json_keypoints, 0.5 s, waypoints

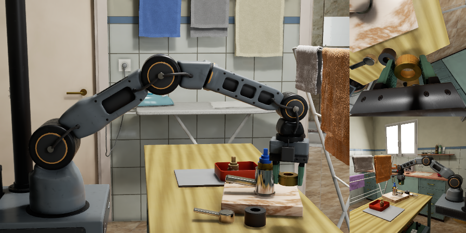R 652 -12 120, 0 0 -100, 93 -37 0, 49. Base. Camera 272 -1264 493, 7 98 -16, 100 -7 0
{"arm": {"points": [651.4, -12.0, 239.9, 619.7, 1.2, 119.8, 684.0, -24.4, 119.9]}, "base": [0.0, 0.0, 0.000]}

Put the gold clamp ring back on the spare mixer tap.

{"arm": {"points": [639.5, 67.8, 312.4, 610.5, 65.8, 192.3, 669.5, 70.4, 192.5]}}
